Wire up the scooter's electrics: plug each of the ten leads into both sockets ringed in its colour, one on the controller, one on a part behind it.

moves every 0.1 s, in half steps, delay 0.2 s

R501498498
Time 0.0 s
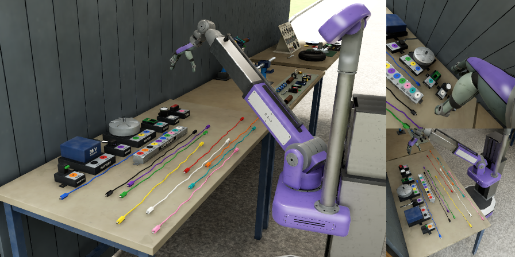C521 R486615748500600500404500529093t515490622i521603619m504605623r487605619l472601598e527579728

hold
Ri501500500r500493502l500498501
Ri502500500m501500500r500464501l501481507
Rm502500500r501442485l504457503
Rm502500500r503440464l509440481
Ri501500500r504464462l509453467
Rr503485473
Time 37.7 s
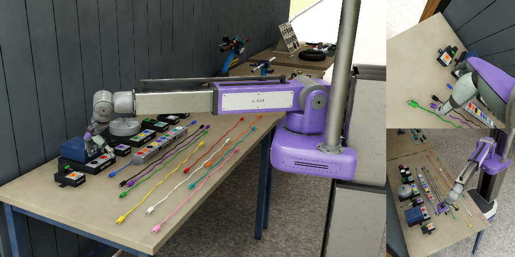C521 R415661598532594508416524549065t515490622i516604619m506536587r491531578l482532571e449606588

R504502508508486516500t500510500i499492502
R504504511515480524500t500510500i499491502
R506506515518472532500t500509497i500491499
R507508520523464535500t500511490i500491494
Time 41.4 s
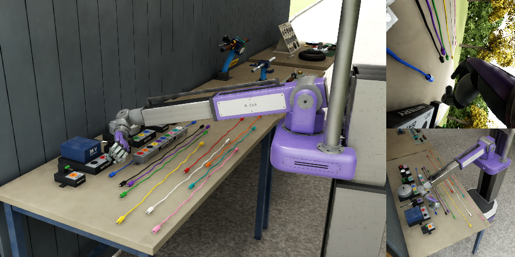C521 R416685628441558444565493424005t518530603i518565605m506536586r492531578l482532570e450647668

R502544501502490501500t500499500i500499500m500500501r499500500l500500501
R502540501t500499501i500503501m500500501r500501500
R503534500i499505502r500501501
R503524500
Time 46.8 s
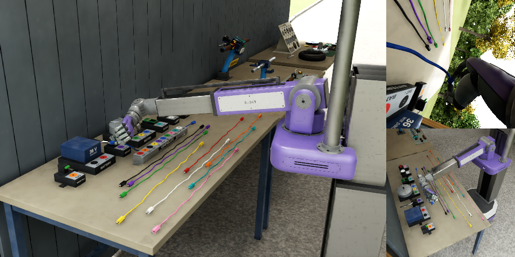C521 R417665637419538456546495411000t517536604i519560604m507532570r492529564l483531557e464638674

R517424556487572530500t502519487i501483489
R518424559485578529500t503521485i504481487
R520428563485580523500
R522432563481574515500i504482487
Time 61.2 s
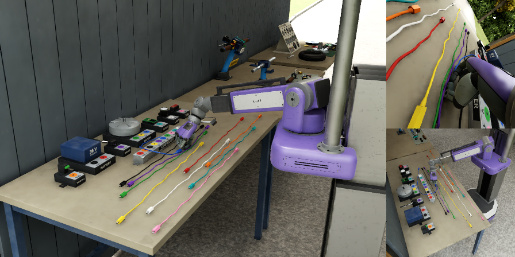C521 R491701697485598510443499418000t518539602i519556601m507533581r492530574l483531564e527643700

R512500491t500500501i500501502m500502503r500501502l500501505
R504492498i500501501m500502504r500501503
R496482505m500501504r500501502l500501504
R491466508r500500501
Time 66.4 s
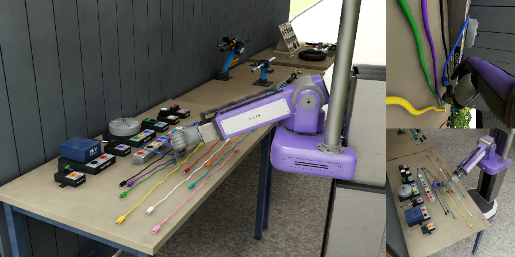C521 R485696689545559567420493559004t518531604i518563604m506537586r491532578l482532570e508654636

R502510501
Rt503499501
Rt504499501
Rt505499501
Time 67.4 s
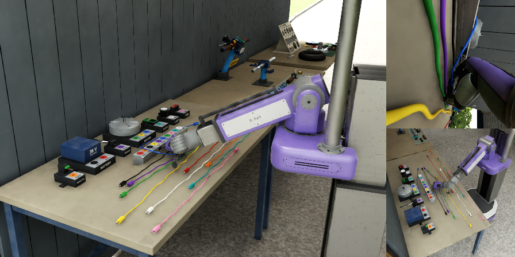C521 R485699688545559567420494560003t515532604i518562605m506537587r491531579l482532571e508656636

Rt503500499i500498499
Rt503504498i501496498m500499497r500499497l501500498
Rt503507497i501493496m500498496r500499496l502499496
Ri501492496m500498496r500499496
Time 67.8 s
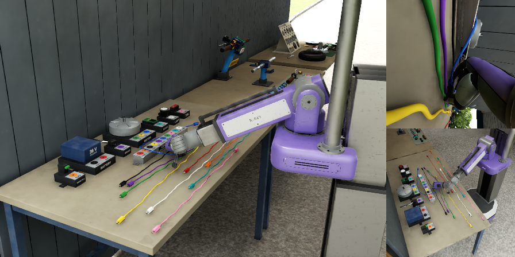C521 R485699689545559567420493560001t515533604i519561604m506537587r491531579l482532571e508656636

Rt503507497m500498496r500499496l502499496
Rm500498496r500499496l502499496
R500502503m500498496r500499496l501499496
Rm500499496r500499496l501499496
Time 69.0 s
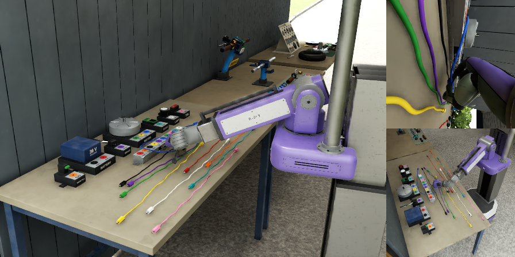C521 R485694689545559567420493560000t518534605i519559604m507532572r492528566l483531558e508652635

Rm500501503r500501500
Rt500504497i501495497m500500503l501500503
R502494501t500508495i501492495m500500501
R500488503t501510494i502490494m500500499r500500497l501500500
R496474505m500500497l501500499
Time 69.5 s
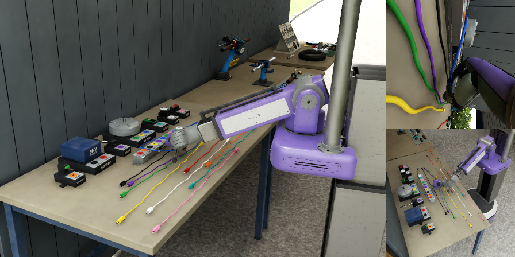C521 R485693689545559567420493560000t518534605i519560604m507533574r492529567l483531560e508652635

R487462510m500500497l501500498
R473454519494498501500t501511494m500500497r499500497
R457452530486494502500
R441450543475490503500
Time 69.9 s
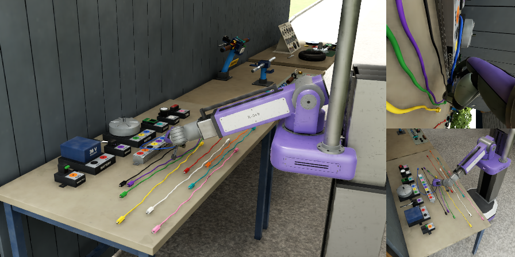C521 R483688689545559567420493560000t518534605i521558603m507533572r492529566l483531558e507648636

R426448554464488505500
R413444564454484507500t501513492i500489494r500500498
R405442571447480510500t501515490i500487493
R406446574441478511500t502517488i501486491
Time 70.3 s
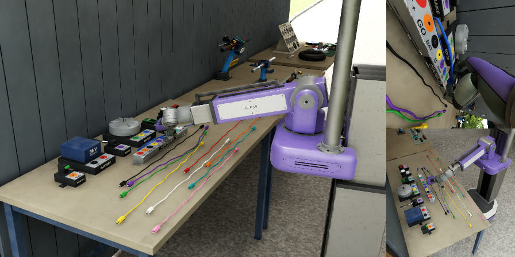C521 R471679697541570558417502555000t518535605i521558603m507533570r492529565l483531557e499634648

R411452573439478511500t502519487i501484489
R418460568437476512500t503521485i502483488
R430468562437476512500t503522484i504482487
R442478556436478511500
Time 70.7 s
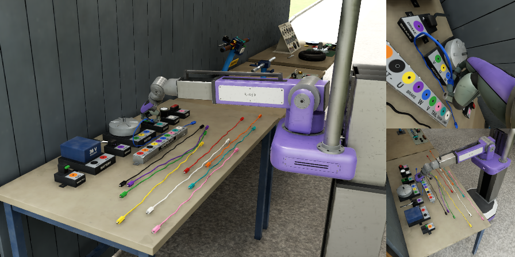C521 R451669710531590530410518539000t518535605i520558603m507533570r492529564l483531557e484615677

R459488550437478510500i504483488
R496490532437478510500
R533490513437478510500
R571502484440480509500
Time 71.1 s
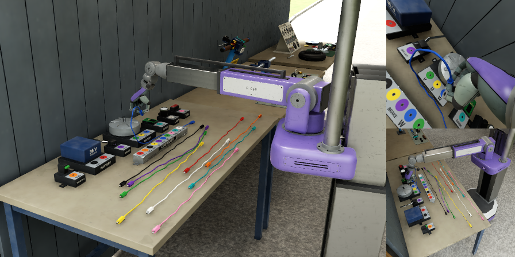C521 R437664720523597492404524513000t520535605i519557603m507533570r492529564l483531557e474608710

R592518462444482507500
R593534451454484505500
R582542452463488502500
R566554460474492500500
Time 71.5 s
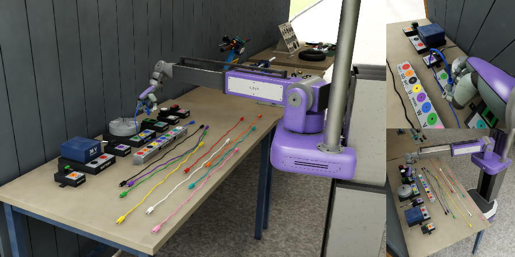C521 R449664718521587456402519490000t520535606i519557603m507533570r492529564l483531557e483615729

R550560468484494501500
R531562479
R519556489t500518486i503486491m500499499l500500499
R509540495498500499500t499514490i502491495r500500497l500500498
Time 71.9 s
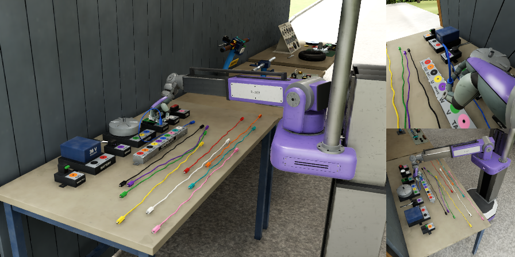C521 R462674710523578442403514480000t520535606i519557603m507533570r492529564l483531557e495629729

R504522498t499511492i501493497l500500499
R503510500r500500499
Rl501500501
hold
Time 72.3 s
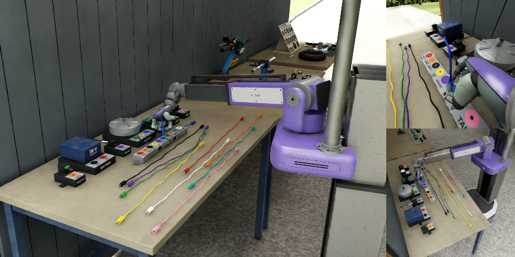C521 R465683708524577441403514479000t519535605i519558603m507532569r492529563l483531555e496638729

hold
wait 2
R501496498
hold
hold
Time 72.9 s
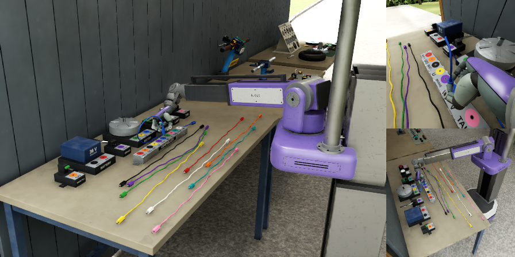C521 R465683708524577441403514479000t519535605i519559604m507532569r493529563l483531556e496638729

R501498498
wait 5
R502500501505500504500
R502504501508500506500
R502508501511500506500
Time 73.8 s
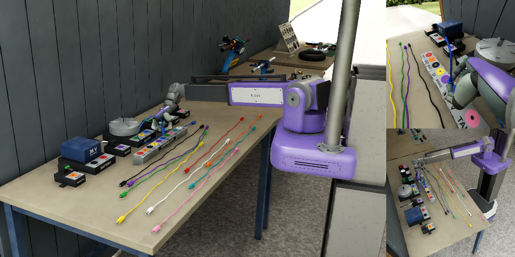C521 R465683708524577441403514479000t519535605i519559604m507532569r493529563l483531556e496638729

R502512501509500505500
R502512501505500504500i502491495
R502512501
R503508500
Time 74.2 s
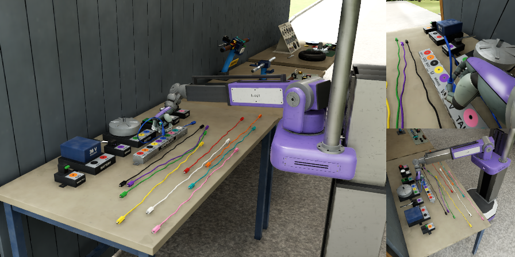C521 R465685709521581446403512480000t519535605i519559604m507532569r493529563l483531556e498638727

R504504498
R503502500
R499504502t500512491i502489494l501500501
R497504500t500514490i502487493
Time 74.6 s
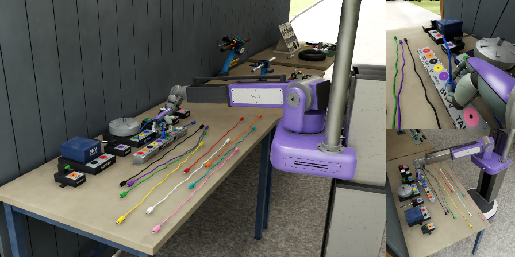C521 R465687709520582446403511480000t519535605i519559604m507532569r493529563l483531556e498640727

R498504496t501517488i501486491
Rt501518487i499484490
R504504495t502520485i503483488
Rt502521484i504482488m500501501
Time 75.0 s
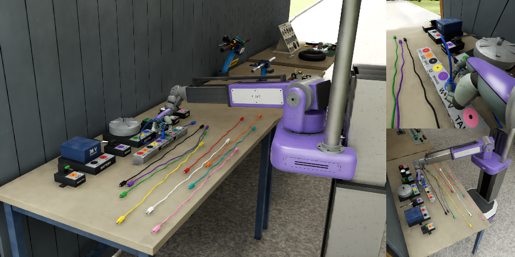C521 R464688709520582446403511480000t518535605i520558603m507532569r493529563l483530556e498640727

hold
hold
hold
hold
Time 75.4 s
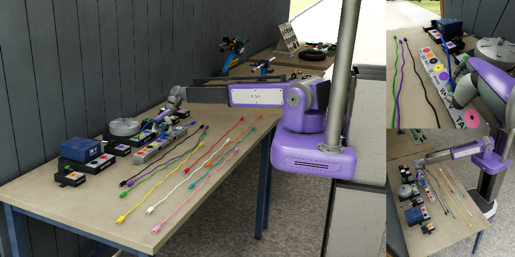C521 R464688709520582446403511480000t519535605i519558603m507533570r493529563l483530556e498640726

R503510500t502526478i505478483
R502514501t502527476i505477481
R502518501
R503520500i505477482
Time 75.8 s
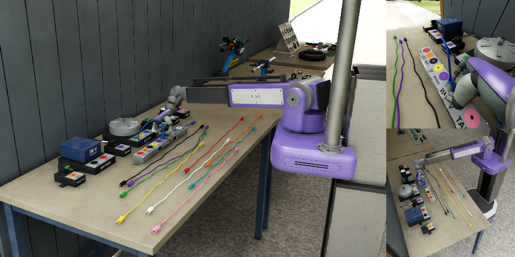C521 R464688709520582446403511480000t520536605i519558602m507533570r493529563l483530556e498640726

R504524498
R504526498t501527477i505477481
R504522498
hold
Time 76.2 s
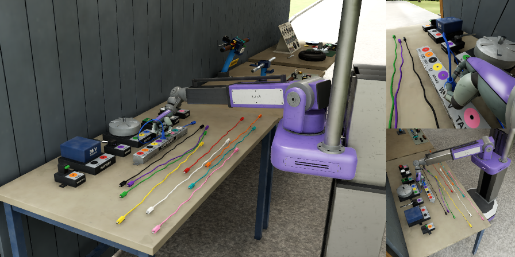C521 R464690709520582446403510480000t522536605i520557602m507533570r493529563l483530556e498642727

hold
R502510497
R502502497
R501494498500500500500
R501488498
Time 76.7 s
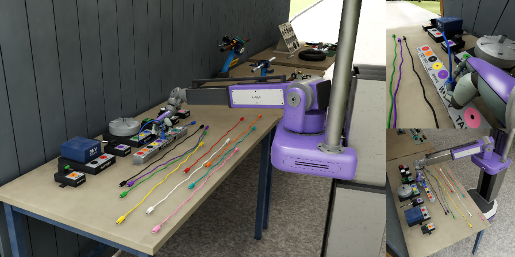C521 R464690709520582446403510480000t522536605i520557601m507533570r493529563l483530556e498643727

R501488498
Rt500525479i505479483m500500499r499500499
Rt501527476i506477480
hold
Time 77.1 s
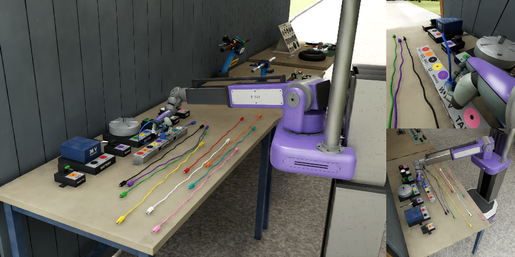C521 R464689709520582446403510480000t521536606i519558602m507533570r493529563l483530556e498642727

hold
R501500498t502524481i505480484l500500501
R501506498t501510494i502492495r500500499
R501506498t500499500i500501500r501500500l501500500
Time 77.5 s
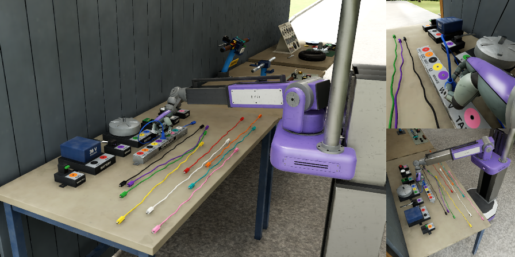C521 R464689709520582446403510480000t520536606i519558603m507533570r492529563l483530556e498641727

Rr501500500l501500500
R500498503t499499500i499501501r499500500
R500490507r499500500
R499476517t499498500i499502501
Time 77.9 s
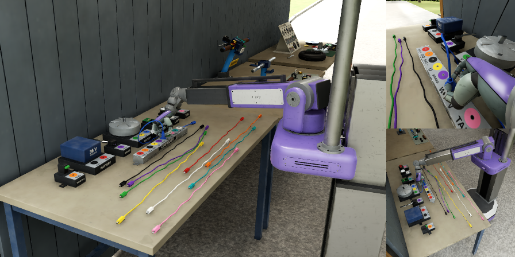C521 R464690709520582446403510480000t521534606i519559603m507533570r493529563l483530556e498642727

R498460526503500500500t498494498i499506500m500500503r500500503l500500502
R503446535506502499500t498491499i499509501m500501510r499501506l500500505
R510442540513504500500t498494500m500501507l500501510
R523450545523506500500t499498499m499503510r499502509l500501507
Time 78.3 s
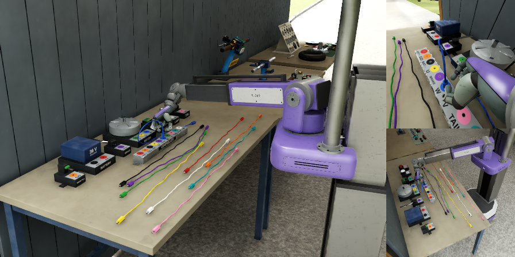C521 R463684713520583447403511480004t519530605i518564604m507533572r492528565l483530557e497638730

R535460547532510497500t499501499m499502507
R549470551542514497500m500502507l500501502
R559476551552516497500m500501503r500501503l500501506
R566482556558518497500m500501503
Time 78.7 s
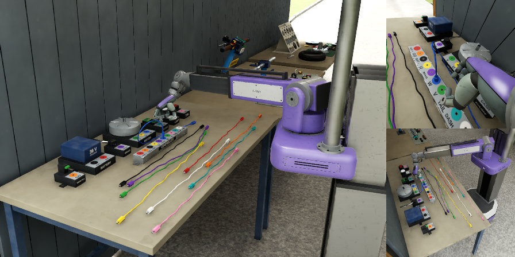C521 R468675724518591462402514489011t517526605i518569605m506535583r491530575l482531565e502625731

R569488558561518496500l500501502
R569492558562518495500l500501502
R569496558562520495500
R569502558564520496500
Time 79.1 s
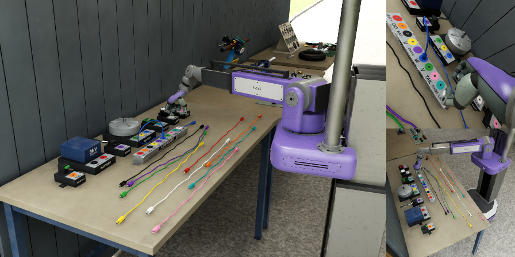C521 R482672737516599499402516508011t517526604i518569605m506536586r491531578l482532569e515616722

R569508558564518496500
R567512557564518496500
R567518557562520495500
R564520552559518495500
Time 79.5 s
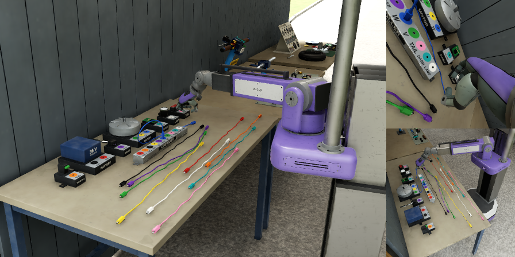C521 R496672752521590538404510528011t517526604i518569605m506536587r491531578l482532570e527619710

R557520547554516496500
R546520538545512497500
R534524528534508498500
R519528517521506499500
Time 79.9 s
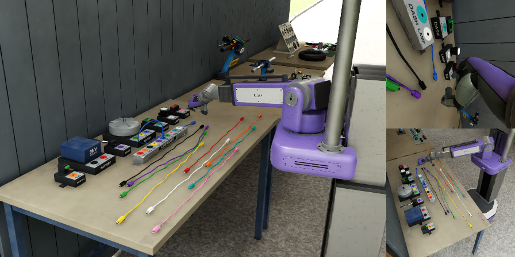C521 R508675764529569567409498541011t517526604i518569605m506536587r491531578l482532570e535631702

R511528509511504499500
R505520504
R503514500503500500500
hold
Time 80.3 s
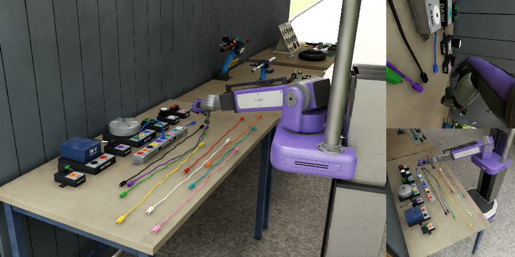C521 R512681768532559574410493544011t517526604i518569605m506536587r491531578l482532570e537641701

hold
hold
R500510500t500503499i500497500
R500522500
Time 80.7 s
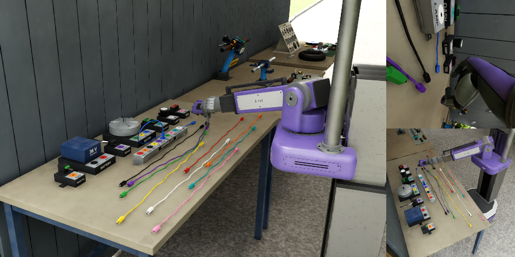C521 R512682768532559575410492544011t517526604i518569605m506536587r491531578l482532570e537643701

R500534500498500499500t501511496i502490496m500499497r500499497l501500498
R500540500t500501500i500499500m500501500r500500499l500500501
R500544500t501504499i501495498m500500499r500500499l501500500
R500544500500498500500t500496502i499503502m500501502r500500501l500500502
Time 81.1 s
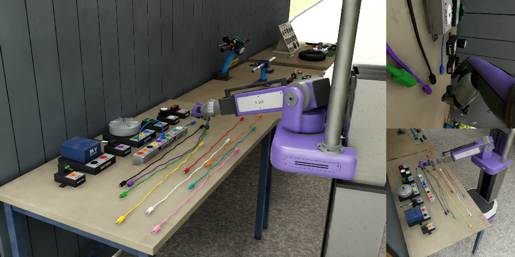C521 R512687768532559574410493544001t518533602i519563603m506535585r491531577l482532569e537647701

R500542500
R500538500
R501528498
R502524501
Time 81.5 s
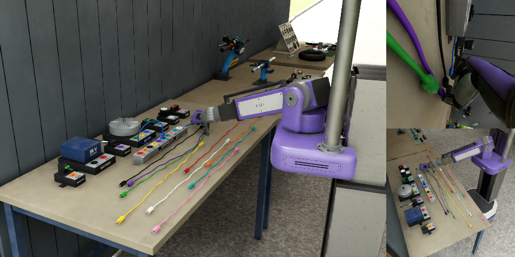C521 R512696768531559575410493543005t515531603i518565605m506536587r491531579l482532570e536654702

Rt509498503
Rt512497504
Rt515496504
Rt517495505
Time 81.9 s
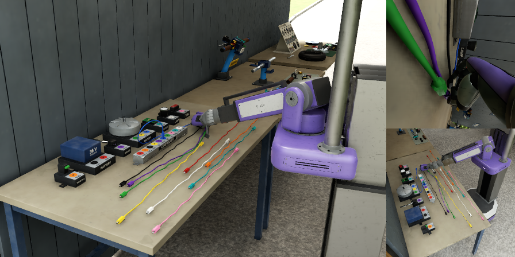C521 R512698767532559574410494543003t508533601i518565605m506537587r491531579l482532571e536657702

Rt514497504i500498500
Rt511502503i501495499
R502510507t510502503
R502508507t510502503i501495499
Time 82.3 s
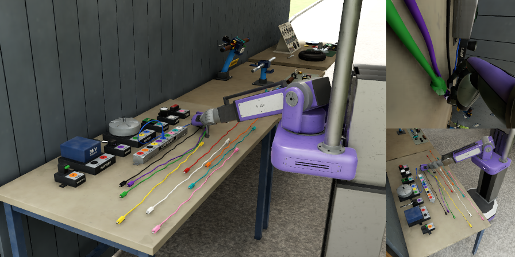C521 R512698767532559574410495543002t508533601i518564605m506537587r491531579l482532571e536657702

R500506507t510502503i501496499
R500506507i500496499
R500502507t510498503i500498500
R501494506t509500501i500498499m500499499r500500498l501500499
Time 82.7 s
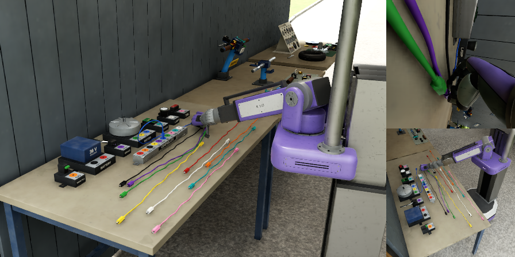C521 R512698767532559574410495543000t508536602i519559604m506537587r491531579l482532571e536656702

R500484503t509502499i501496497m500498496r500499496l501500497
R500474500t507506498i501493496m500498496l502499496
R500470497t504506498m500498496r500499496l502499496
R501480496t501506498i501495498m500498496r500499496l502499496
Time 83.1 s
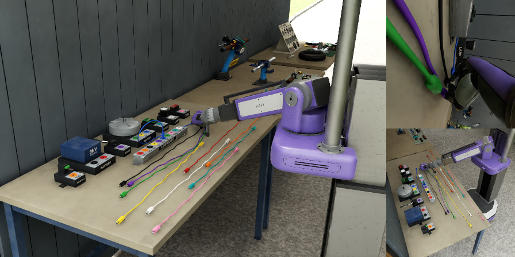C521 R512696767531559574410494543000t516537602i520555602m506535585r491531576l482532568e536655702

R501492498t501505499i501496499m500498496r500499496l501499496
Rt501505498i501496498m500499496r500499496l501499496
Rt501505498i501495498m500499496r500499496l501500497
Rt500506498i500495497m500499496r500499496l501500497
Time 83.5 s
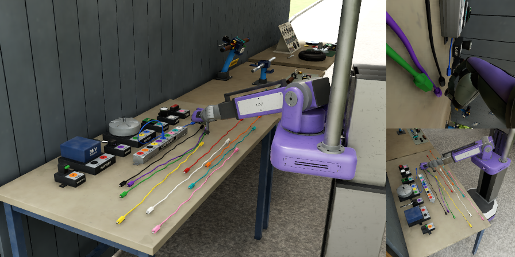C521 R512693767531559575410493543000t518541602i521552601m506533580r492530572l484530563e537652701

Rm500499496
R500498500t500502500i498498499m500500499l500501500
R498496499499498502500t499488508i496511507m500502505r500501503l500500502
R496496499496498505500t498473510i495528511m500503509l499501506
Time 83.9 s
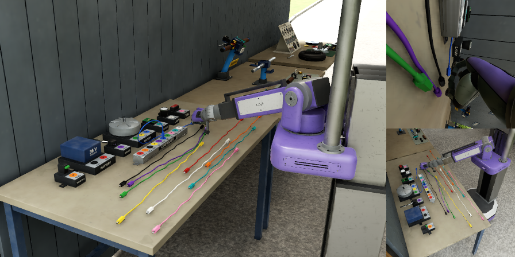C521 R512692767531559575410493543000t517542603i522551602m506532575r492528569l484530559e537652701

R494494498495496506500t497472508i495532510m500503509r499503506l499502510
R491492498494496508500m500503507r499502505
R491490498493496510500t500491500i498509501
R491490498493494510500r500500502
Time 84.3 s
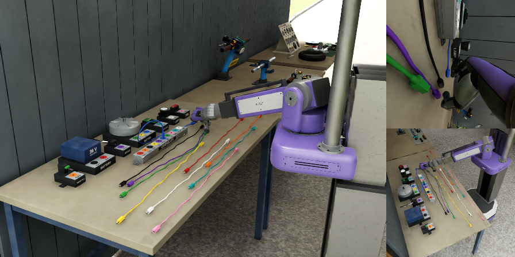C521 R511692767528562574409492541027t515516613i516580613m506535584r491531575l483531566e537651702

R491490498493494510500l500501502
R491490498493494510500
R490490500493494510500
R490490500493496510500l500500501
